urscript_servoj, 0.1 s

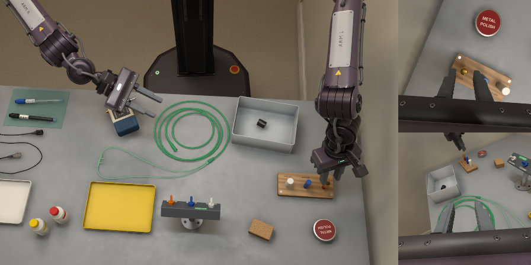R joints 47 70 -59 113 -31 19 -108, 505 -108 975, 31 85 -42, 89 -41 -17, 34. L joints 100 30 -126 50 -58 16 -48, 695 352 894, 26 7 -96, 26 -97 0, 29. Torso joints 702. Camera 1042 14 1950, -42 0 -91, 3 100 -2
servoj([0.8264, 1.2230, -1.0316, 1.9772, -0.5337, 0.3392, -1.8926]) # right
rq_move(176) # right
servoj([1.7471, 0.5207, -2.1972, 0.8746, -1.0125, 0.2833, -0.8398]) # left
rq_move(187) # left
set_torso([0.702])

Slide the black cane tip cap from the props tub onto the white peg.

servoj([1.8069, 0.5494, -2.1708, 0.9341, -1.0955, 0.3052, -0.8082]) # left
